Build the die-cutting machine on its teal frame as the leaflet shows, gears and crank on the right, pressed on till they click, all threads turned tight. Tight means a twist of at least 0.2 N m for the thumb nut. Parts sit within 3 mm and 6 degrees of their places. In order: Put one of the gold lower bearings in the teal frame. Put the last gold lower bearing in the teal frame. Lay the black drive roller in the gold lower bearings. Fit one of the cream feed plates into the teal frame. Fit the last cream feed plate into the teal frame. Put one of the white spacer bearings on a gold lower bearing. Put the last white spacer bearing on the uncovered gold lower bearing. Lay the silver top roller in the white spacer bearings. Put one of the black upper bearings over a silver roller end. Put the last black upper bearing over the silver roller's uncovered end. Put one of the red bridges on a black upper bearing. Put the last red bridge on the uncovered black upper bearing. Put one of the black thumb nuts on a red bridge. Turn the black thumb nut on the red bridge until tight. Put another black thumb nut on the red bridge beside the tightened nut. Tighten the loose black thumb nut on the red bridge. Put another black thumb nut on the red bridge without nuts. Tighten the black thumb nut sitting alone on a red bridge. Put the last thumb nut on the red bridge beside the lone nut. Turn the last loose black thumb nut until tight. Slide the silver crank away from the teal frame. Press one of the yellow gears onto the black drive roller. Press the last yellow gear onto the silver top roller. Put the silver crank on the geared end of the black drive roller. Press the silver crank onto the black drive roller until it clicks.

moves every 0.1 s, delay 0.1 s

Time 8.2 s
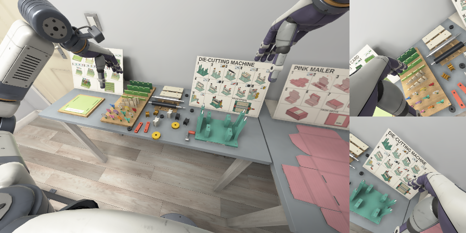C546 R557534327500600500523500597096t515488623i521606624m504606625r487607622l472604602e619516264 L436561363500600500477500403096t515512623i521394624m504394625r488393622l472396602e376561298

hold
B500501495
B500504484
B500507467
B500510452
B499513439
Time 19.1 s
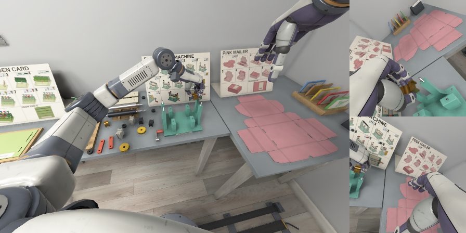C546 R557534327500600500523500597096t515488623i521606624m504606625r487607622l472604602e618515264 L524588368517599503403517482016t515467624i521437625m504436625r487442622l472439609e423573329

L512502501e510501502
L505500501501500499500e502500500
hold
hold
hold
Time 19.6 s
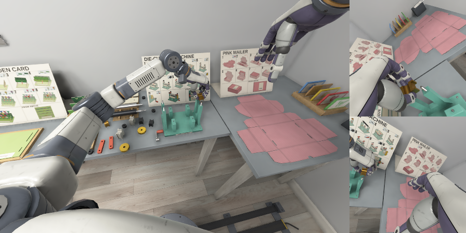C546 R557534327500600500523500597096t515488623i521606624m504606625r487607622l472604602e619516264 L529589368518598504403518482016t515467624i521437625m504436625r487442622l472439609e429573330

Lr501496499l500493501
hold
Lr501496499l500493500
Lr502496499l501495500
Lr502495500l501494500
L500500500r501494501l500494500
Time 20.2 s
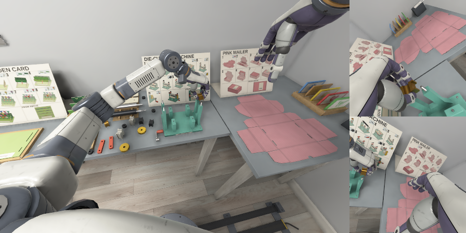C546 R557534327500600500523500597096t515488623i521606624m504606625r487607622l472604602e619516264 L529589368518598504403519482016t515467624i521437625m504436625r489437620l472431610e428573330

Lr499493501l500496499
hold
hold
L498507501500499498500
L497515502500498496500
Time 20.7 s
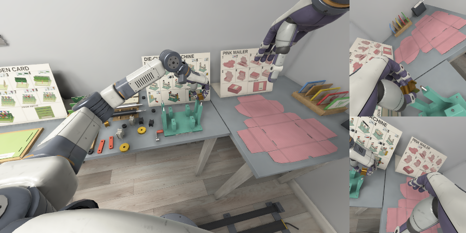C546 R557534327500600500523500597096t515488623i521606624m504606625r487607622l472604602e619516264 L529589368518598504403518482016t515467624i521437625m504436625r489428621l473425609e428573330

L497518502
L499513501
L500509500
L501506500
L503503501500500504500
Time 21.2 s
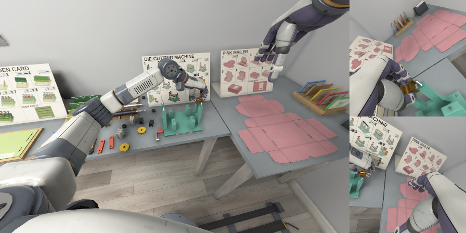C546 R557534327500600500523500597096t515488623i521606624m504606625r487607622l472604602e619516264 L529596369521598504404522480016t515467624i521437625m504436625r488428621l473425609e426578328

L505502501499500508500
L506502501498500512500
L505505501497500514500
L503510501498500510500
L501518500499500505500
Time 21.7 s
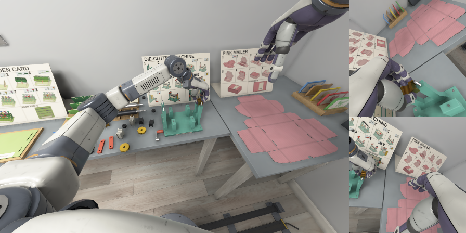C546 R557534327500600500523500597096t515488623i521606624m504606625r487607622l472604602e619516264 L530598369507600502402507480016t515467624i521437625m504436625r488428621l473425609e433574330

L500525499
L500528500
L499527500
L499524500
L499518500
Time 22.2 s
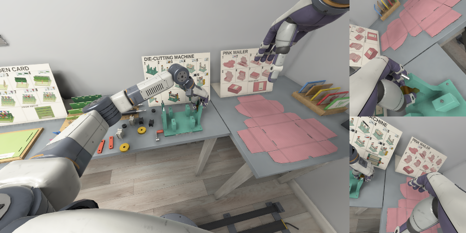C546 R557534327500600500523500597096t515488623i521606624m504606625r487607622l472604602e619516264 L530609369503600501402503480016t515467624i521437625m504436625r488428621l473425609e434578329

L500512500
L500506500
hold
hold
hold
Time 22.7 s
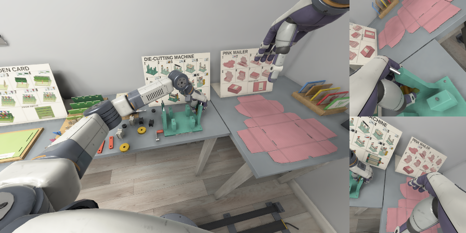C546 R557534327500600500523500597096t515488623i521606624m504606625r487607622l472604602e619516264 L530615370503600501402503480016t515467624i521437625m504436625r488428621l473425609e434581328

Lt501486496i500509498m500504499r499496501l500499500
L500503500t500495499i500503499m500501499r500499500
Lt500501500i500499500m500499500
Lt500503500i500497500m500497500r501499499l500497500
Lt500505500i500495500m500495500r500496500l500495500
Lt500507500i500494500m500495500r500497500l500497500
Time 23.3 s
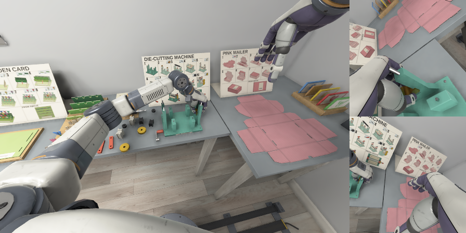C546 R557534327500600500523500597096t515488623i521606624m504606625r487607622l472604602e619516264 L530615370503600501402503480020t514470624i521435626m504434625r489426621l473423609e434581328

Li500496500m500497500r499501500l500502500
Lr499505500l500506500
Lt501501500r499505500l500506500
L499502500
L499499500
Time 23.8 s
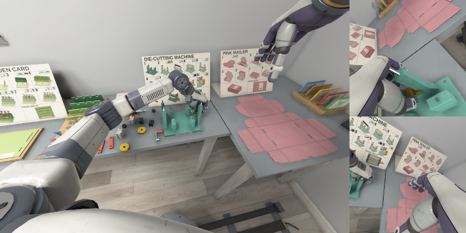C546 R557534327500600500523500597096t515488623i521606624m504606625r487607622l472604602e619516264 L530615370503600501402503480032t515476624i521430626m504430625r488428621l473425609e434581328

L499491500
L499481500e498488504
L500467500
L500459499
L501455499
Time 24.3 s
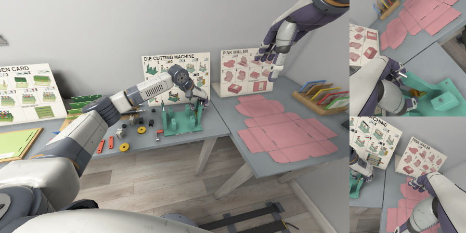C546 R557534327500600500523500597096t515488623i521606624m504606625r487607622l472604602e618515264 L530608369503600501402503480032t515476624i521430626m504430625r487429621l473427609e434576330

L500458499
L500467500
L500478501
L500489501
hold
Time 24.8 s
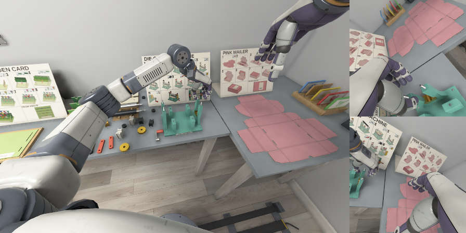C546 R557534327500600500523500597096t515488623i521606624m504606625r487607622l472604602e618515264 L530589369503600501402503480032t515476624i521430626m504430625r487429621l473427609e436568332

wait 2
Lt500501500i500498500m500501500
Lt500509502i499490502m500508496r500506498l500502500
Lt500521501i497477501m501519479r501518487l503515496
Lt500529499i495471498m502525460r502529467l506531479
Lt500526497i496477496m501516459r502524454l506531461
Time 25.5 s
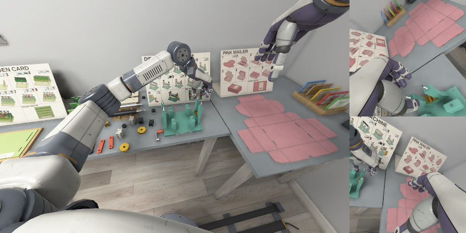C546 R557534327500600500523500597096t515488623i521606624m504606625r487607622l472604602e618515264 L530588369503600501402503480042t515486626i520417627m505441617r488438617l474432608e436567332

Lm501504477r501510463l502516462
Li499496499m501502492r501501480l500503475
Lm500500495r500498495l500500491
Lm500500496r500500498l501500498
Lr500500499l501500498
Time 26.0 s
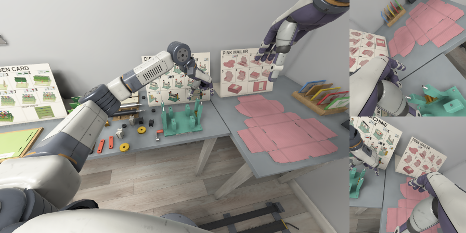C546 R557534327500600500523500597096t515488623i521606624m504606625r487607622l472604602e618515264 L530588369503600501402503480071t515512623i515394624m506457577r490460567l478462562e436567332

L493501499500497500500t500489501i500511501l500499497
L482502499500492500500
L464504498500485500500t500486501i500514501
L448506497499478500500t500488500i500513500e448503487
L437508497499473500500t500488500i500513500e440502481
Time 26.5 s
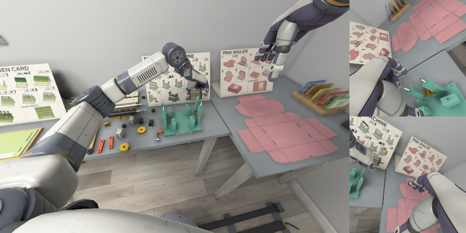C546 R557534327500600500523500597096t515488623i521606624m504606625r487607622l472604602e618515264 L523589369503600501405503469053t515500624i515407625m506456574r490460566l478461560e428569331

L433509496499472500500t500488500i500512500e440501476
L432509496500471500500t500489500i500507500
L433508496499471500500t500491500i500505500
L433508497499471500500t500498500i500504500
L432508497499471501500t500498500
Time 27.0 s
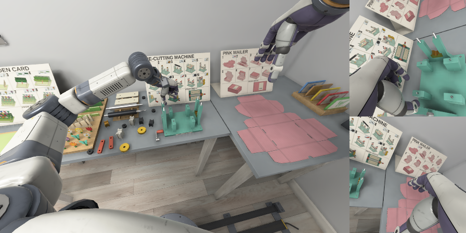C546 R557534327500600500523500597096t515488623i521606624m504606625r487607622l472604602e619516264 L490594367503600502431503428027t515482625i515424625m506456574r490460566l478461560e399570318

L432509496499471501500t500497499i500505499r500500499
L432509496499470501500t500500499i500501500
L431509496499470501500t500493499i500507499m500500499l501500499
L432509497499471501500t500500501i500499500m500501500l501500500
L432508497499471500500t500501501m500500501
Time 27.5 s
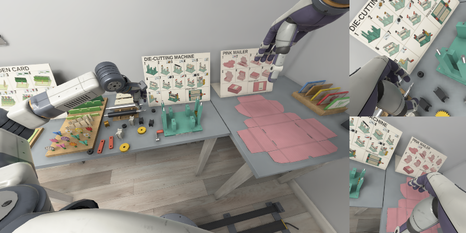C546 R557534327500600500523500597096t515488623i521606624m504606625r487607622l472604602e619516264 L455598366501600501475502403021t515479624i516429625m506456574r490460566l478461559e378566300

L431508497499471500500m500500501r500500501
L431509496499470501500
L431509496499470501500
L436514497500473501500
L441525498500475501500
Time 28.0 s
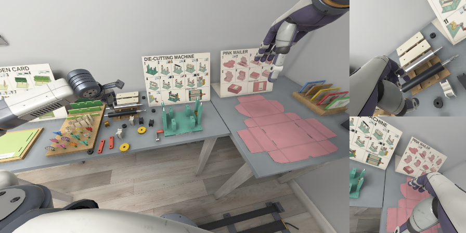C546 R557534327500600500523500597096t515488623i521606624m504606625r487607622l472604602e619516264 L421602364501600500526500404023t515480625i516427625m506457575r490460566l479461560e367559282

L458533498499482500500
L476536499499489500500
L491530499
L499523500
L500512500
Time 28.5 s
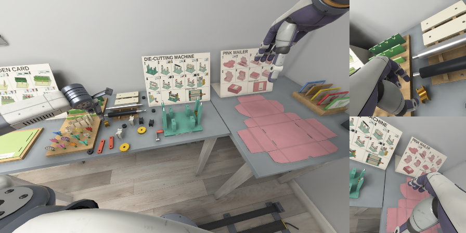C546 R557534327500600500523500597096t515488623i521606624m504606625r487607622l472604602e619516264 L402617363501600500552499414023t515480625i516427625m506457575r490460566l479461560e364556276

L500506500
L500501500
hold
hold
L501509499
L501518498
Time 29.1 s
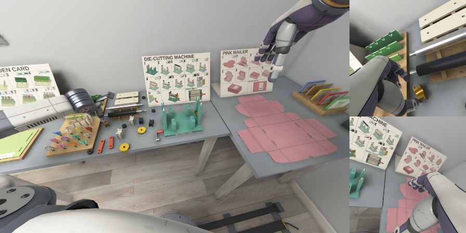C546 R557534327500600500523500597096t515488623i521606624m504606625r487607622l472604602e619516264 L402620363500600500552500414023t515480625i516427625m506457575r490460566l479461560e364557276

L501524498
L501522499
L501517500
L501512500
L500507500
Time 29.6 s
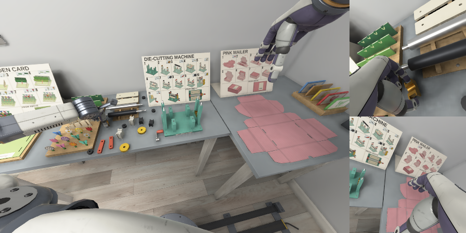C546 R557534327500600500523500597096t515488623i521606624m504606625r487607622l472604602e619516264 L403630362500600500552500414023t515480625i516427625m506457575r490460566l479461560e365559278

hold
hold
hold
Lt500493500i499503501
hold
Lt500493499i500504500
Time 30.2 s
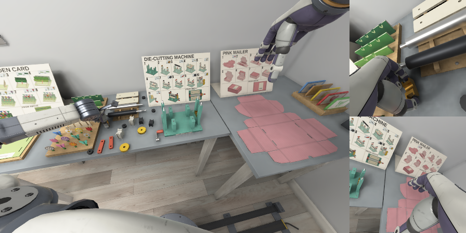C546 R557534327500600500523500597096t515488623i521606624m504606625r487607622l472604602e619516264 L403631363500600500552500414020t515477625i515428626m506457574r490460566l479461560e365560278

Lt500494500i500507500
hold
Lt500496500i500506500
Lt500496498i501506498r500500499
Lt501489496i502514496m500500497r500500498l500499498
Lt502481494i503520494r500500497l500500497
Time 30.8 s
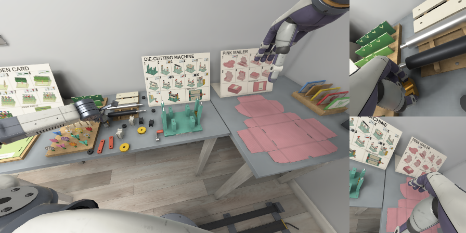C546 R557534327500600500523500597096t515488623i521606624m504606625r487607622l472604602e619516264 L402631363500600500552500414012t515471624i515433626m506457574r490460566l479461559e365560278

Lt502480493i503520493m500500497r500500497l501500497
L502495498t502480494m500500497r500500497l501500497
L506485494m500500497r500500497
L509484491m500500497r500500497l500500498
L513494488i503519494m500500497r500500497l500500498
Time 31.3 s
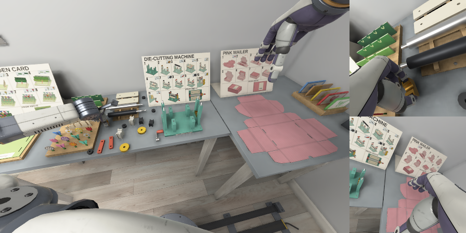C546 R557534327500600500523500597096t515488623i521606624m504606625r487607622l472604602e619516264 L404628361500600500552500414010t515471624i515435625m506456569r490460561l479461555e365559277

L511506489
L507512494m500500497r500499498l500499498
L501511499
L500506500m500500497r500499498
hold
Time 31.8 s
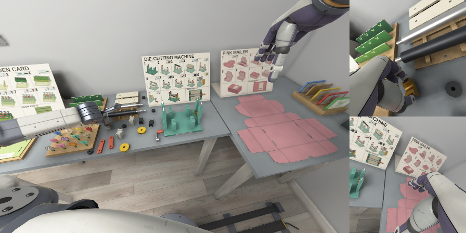C546 R557534327500600500523500597096t515488623i521606624m504606625r487607622l472604602e619516264 L407631358500600500552500414010t515470624i516434625m506456565r490460558l479460552e365560277

Lm500499498r499499499l500499499
hold
L500500500t502485496i502515496
L500501500t500495499i500505499r501500500
Lt500501500i500499500m500501501l500501501
Lt500503500i500497500
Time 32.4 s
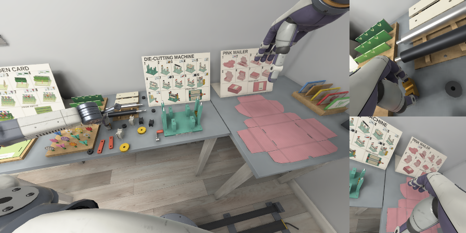C546 R557534327500600500523500597096t515488623i521606624m504606625r487607622l472604602e619516264 L408631358500600500552500414012t515471624i515434626m506455563r490459557l478459551e365560277

Lt500505500i500495500
Lt500508500i500493500m500501505r499501504l500500503
Li500496500m500500506l501501503
Lt500503500m500500506r499499505
Lm500500506r500500505l501502503
